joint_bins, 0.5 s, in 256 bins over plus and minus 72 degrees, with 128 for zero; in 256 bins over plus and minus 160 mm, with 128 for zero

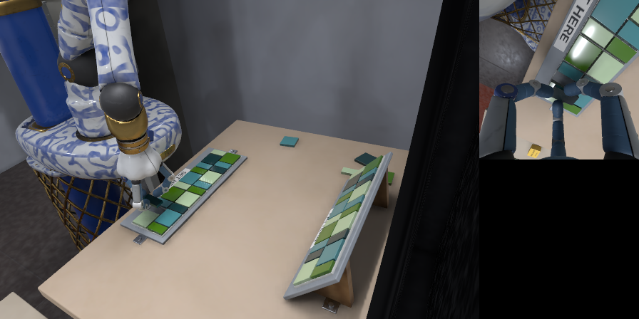R joints -7 27 -32 142 32 24 -54, 296 -107 48, -10 2 -99, 99 1 -10, 20, tips 0 -18 131, 17 7 133, -17 7 132. Torso joints 596. Base. Camera 831 -463 523, -50 67 -55, 84 53 -12

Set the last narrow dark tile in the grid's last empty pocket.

133 132 136 130 135 120 124 11 128 128 128 128 128 128 128 128 128 128 128 128 128
